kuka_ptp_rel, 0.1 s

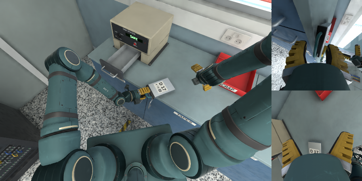R joints -5 9 -41 145 -154 21 10, 379 -414 196, 46 -34 -82, -88 -32 -36, 87. L joints 3 77 10 116 120 47 -116, 425 -139 16, 21 -92 -34, 8 -33 94, 51. Torso joints 190. Camera 74 -11 719, 48 -8 -88, -17 -99 0

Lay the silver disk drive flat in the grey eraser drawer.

R: PTP_REL {A1 -0.10, A2 -0.05, A3 -0.03, A4 0.06, A5 0.13, A6 0.05, A7 -0.11}
L: PTP_REL {A1 -0.19, A2 0.28, A3 0.07, A4 -0.35, A5 0.15, A6 -0.04, A7 0.02}
L: GRIP(49.8)
